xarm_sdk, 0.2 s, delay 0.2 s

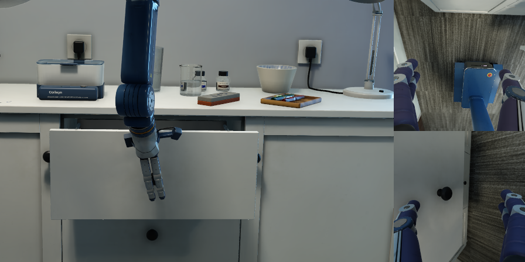R 457 -330 700, 56 -18 -81, -83 -8 -56, 126, tips 0 -75 146, 12 74 147, -12 74 147. L 546 225 818, 0 0 -100, 0 -100 0, 126, tips 0 75 145, 12 -74 147, -12 -74 147. Camera -1021 -321 1106, 98 -7 -20, -7 -100 3
right.set_servo_cartesian([457.3, -329.8, 700.3, -145.3, -11.4, -92.1])
right.set_gripper_position(850)
right.move_thumb(0.0, -74.9, 145.6)
right.move_index(11.5, 73.7, 146.7)
right.move_middle(-11.5, 73.7, 146.7)
left.set_servo_cartesian([546.1, 225.1, 818.5, -180.0, 0.1, 0.0])
left.set_gripper_position(850)
left.move_thumb(0.0, 75.2, 145.4)
left.move_index(11.5, -74.1, 146.5)
left.move_middle(-11.5, -74.1, 146.5)

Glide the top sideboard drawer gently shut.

right.set_servo_cartesian([460.4, -327.9, 697.7, -144.0, -12.2, -91.0])
right.move_index(11.5, 73.6, 146.8)
right.move_middle(-11.5, 73.6, 146.8)
left.set_servo_cartesian([546.1, 225.1, 818.3, -180.0, 0.1, 0.0])
